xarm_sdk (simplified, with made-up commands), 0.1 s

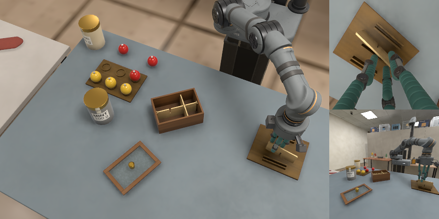R 564 282 71, 0 0 -100, 99 -14 0, 29. Base. Camera 1154 185 1142, -44 -27 -86, -45 89 -5
arm.set_servo_cartesian([564.4, 281.6, 70.6, 179.9, 0.0, 81.9])
arm.set_gripper_position(190)
base.move(0.0, 0.0, 0.0)

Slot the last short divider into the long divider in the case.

arm.set_servo_cartesian([564.4, 281.6, 62.6, 179.8, -0.2, 81.9])
base.move(0.0, -0.2, 0.0)
